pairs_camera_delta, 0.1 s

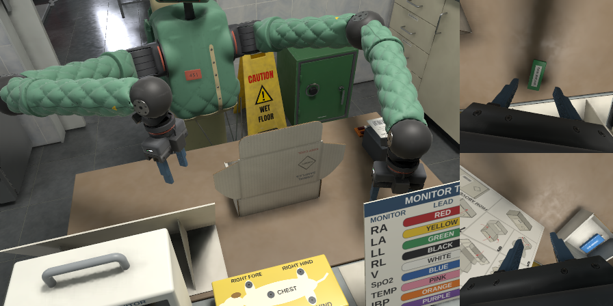R -133 42 901, 16 77 62, 44 -61 65, 55. L 410 125 938, 8 74 66, 98 5 -17, 70. Base. Camera 832, -8 -74 -67

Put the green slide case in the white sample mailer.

R: position x=+0 y=-1 z=+0 | L: position x=+2 y=+21 z=+17 rotation rx=+0.3 ry=+0.1 rz=-0.1 grip=-13 | base forward=+0 left=+0 turn_left=+0.0
